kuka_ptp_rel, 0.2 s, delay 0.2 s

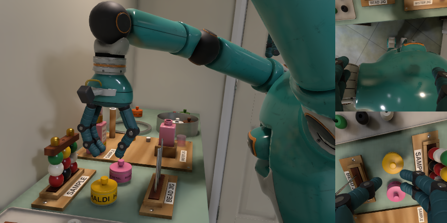R joints 141 1 -88 40 118 -91 69, 469 220 968, -1 1 -100, 100 -2 -1, 28, tips 0 -23 146, 12 22 147, -12 22 147. L joints 158 62 -53 121 -25 103 23, 174 96 1183, -1 1 -100, 0 -100 -1, 126, tips 0 75 145, 12 -74 147, -12 -74 147. Torso joints 385. Base. Camera 263 627 1154, 22 -95 -22, -97 -24 8

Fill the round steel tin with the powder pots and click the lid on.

R: PTP_REL {A1 -0.23, A2 0.05, A3 -0.03, A4 0.28, A5 -0.17, A6 0.22, A7 0.14}
R: GRIP(27.9)
